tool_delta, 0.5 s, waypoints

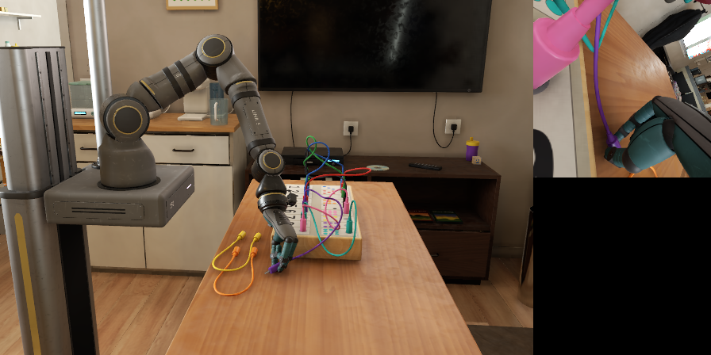R 23 449 954, -22 97 -12, 49 0 -87, 3, tips 13 26 104, 14 47 105, 5 37 61. Base. Camera 465, 0 26 97, 100 0 0

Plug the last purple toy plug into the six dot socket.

R500500500500500500497t503518493i503483492m500500494
